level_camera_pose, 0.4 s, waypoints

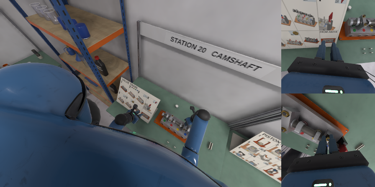R 383 788 188, 0 100 0, 99 0 15, 12. L -9 727 253, 48 76 44, 67 0 -74, 21. Base. Camera 936, 0 85 52, 100 0 0
R596697297500600500599500515012 L498682313548576544567500426021 B500500500

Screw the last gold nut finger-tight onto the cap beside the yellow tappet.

R596697297500600500599500486027
